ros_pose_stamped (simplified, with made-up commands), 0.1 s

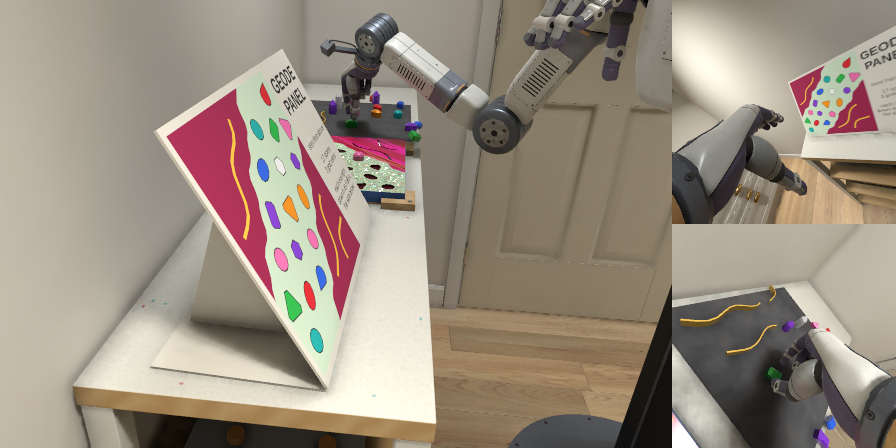R 302 -726 899, 0 -4 -100, -10 -99 4, 13, tips 15 27 125, 15 66 125, 6 44 74, -10 40 66, -21 39 60. L 381 22 1162, 35 0 -94, -94 -2 -35, 96, tips 15 12 123, 21 -106 124, 4 -106 125, -13 -107 122, -28 -104 102. Base. Camera 832 470 1257, -34 -82 -45, -93 37 2
right_pose: {position: {x: 0.3021, y: -0.7256, z: 0.8985}, orientation: {x: 0.999, y: -0.051, z: -0.001, w: 0.018}}
right_gripper: {position: 0.0133}
right_thumb: {thumb_x: 0.0149, thumb_y: 0.0267, thumb_z: 0.1246}
right_index: {index_x: 0.0153, index_y: 0.0665, index_z: 0.1250}
right_middle: {middle_x: 0.0061, middle_y: 0.0437, middle_z: 0.0744}
right_ring: {ring_x: -0.0097, ring_y: 0.0401, ring_z: 0.0665}
right_little: {little_x: -0.0215, little_y: 0.0391, little_z: 0.0600}
left_pose: {position: {x: 0.3812, y: 0.0219, z: 1.1624}, orientation: {x: -0.703, y: 0.689, z: -0.124, w: 0.124}}
left_gripper: {position: 0.0960}
left_thumb: {thumb_x: 0.0150, thumb_y: 0.0120, thumb_z: 0.1231}
left_index: {index_x: 0.0211, index_y: -0.1057, index_z: 0.1242}
left_middle: {middle_x: 0.0040, middle_y: -0.1062, middle_z: 0.1253}
left_ring: {ring_x: -0.0125, ring_y: -0.1069, ring_z: 0.1215}
left_little: {little_x: -0.0282, little_y: -0.1044, little_z: 0.1022}
base: {forward: 0.0000, left: 0.0000, turn_left: 0.000}

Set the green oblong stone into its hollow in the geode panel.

right_pose: {position: {x: 0.3010, y: -0.7261, z: 0.8910}, orientation: {x: 0.997, y: -0.073, z: -0.001, w: 0.018}}
right_thumb: {thumb_x: 0.0150, thumb_y: 0.0271, thumb_z: 0.1250}
right_index: {index_x: 0.0151, index_y: 0.0664, index_z: 0.1249}
right_middle: {middle_x: 0.0057, middle_y: 0.0439, middle_z: 0.0737}
right_ring: {ring_x: -0.0097, ring_y: 0.0409, ring_z: 0.0657}
right_little: {little_x: -0.0212, little_y: 0.0391, little_z: 0.0604}
left_pose: {position: {x: 0.3814, y: 0.0219, z: 1.1623}, orientation: {x: -0.703, y: 0.689, z: -0.124, w: 0.124}}
